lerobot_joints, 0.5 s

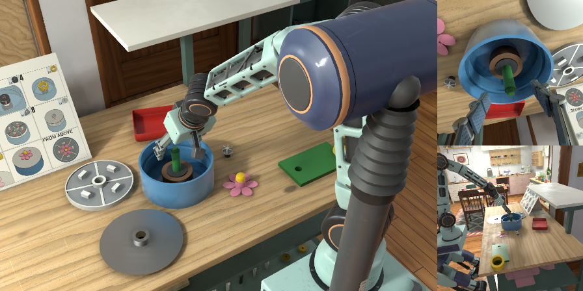R joints -25 5 -2 127 -33 23 52, 497 139 128, 52 0 -85, 0 100 0, 80. Torso joints 221. Camera -370 543 932, 65 -40 -64, -53 -85 -1
{"j1.pos": -25.3, "j2.pos": 4.8, "j3.pos": -1.7, "j4.pos": 126.6, "j5.pos": -33.0, "j6.pos": 22.7, "j7.pos": 51.5, "grip.pos": 58, "t1.pos": 221.4}

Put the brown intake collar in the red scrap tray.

{"j1.pos": -33.9, "j2.pos": 13.5, "j3.pos": -11.3, "j4.pos": 130.8, "j5.pos": -55.4, "j6.pos": 11.7, "j7.pos": 76.1, "grip.pos": 68, "t1.pos": 221.4}
